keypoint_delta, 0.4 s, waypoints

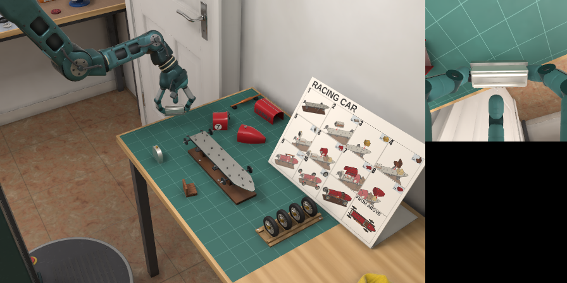R -140 902 1341, -1 99 16, -90 -8 44, 51, tips 0 -43 152, 41 24 152, -10 6 143. Base. Camera 997, -1 62 78, 100 2 0

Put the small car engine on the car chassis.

R500495430493487565563456591t500526492i467483489m500500501
